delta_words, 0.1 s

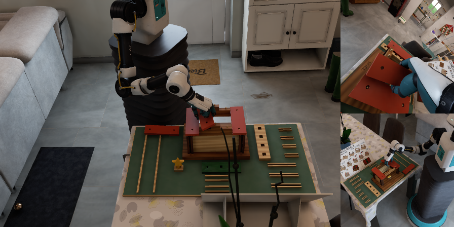R 53 1055 1162, 0 100 -1, 100 0 -7, 28, tips 14 24 124, 24 70 125, 6 64 123, -10 42 55, -22 42 51. Base. Camera 1254, -6 66 75, 100 9 0

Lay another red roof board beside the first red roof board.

R up 1 cw 1 tipleft 2 close 15t502513497i499492499m500500500r500500501l500500500 B500500500
